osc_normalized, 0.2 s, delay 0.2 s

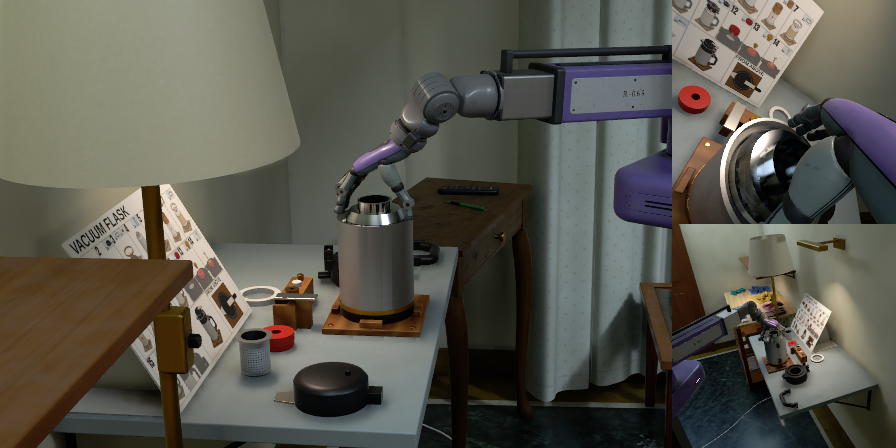R 411 548 198, 0 0 -100, 94 33 0, 93, tips 15 -16 118, 21 109 116, 4 111 119, -13 112 116, -28 107 94. Base. Camera -707 1891 694, 64 -71 -28, -75 -66 -4

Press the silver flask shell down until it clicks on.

[-0.001, 0.001, 0.002, -0.001, 0.001, 0.030, -1.00, 0.000, 0.000, 0.000, 0.000, 0.000, 0.000, 0.000, 0.000, 0.000, 0.000, 0.000, 0.000, 0.000, 0.000, 0.000, 0.000, 0.000, 0.000]
